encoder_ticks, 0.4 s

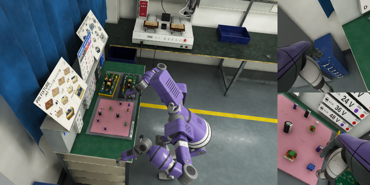R joints 121 75 -83 137 59 -79 68, 462 -238 88, -1 0 -100, 100 -6 -1, 34, tips 15 23 124, 24 71 126, 7 71 125, -10 40 66. L joints 77 104 -22 129 -96 74 -131, 420 380 197, 0 0 -100, -97 -26 0, 96, tips 15 12 123, 21 -106 124, 4 -106 125, -13 -107 122. Torso joints 301. Base. Camera 373 950 1480, 1 -68 -73, -100 -7 6
3429,2898,1107,3605,2717,1150,2823,34,15,23,124,24,71,126,7,71,125,-10,40,66,2927,3233,1793,3512,957,2895,561,96,15,12,123,21,-106,124,4,-106,125,-13,-107,122,301,0,0,2048

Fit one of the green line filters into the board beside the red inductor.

3404,2761,1105,3610,2663,1077,2931,34,15,23,124,24,71,126,7,71,125,-10,40,65,2928,3233,1793,3513,958,2895,561,96,15,12,123,21,-106,124,4,-106,125,-13,-107,122,300,0,0,2048
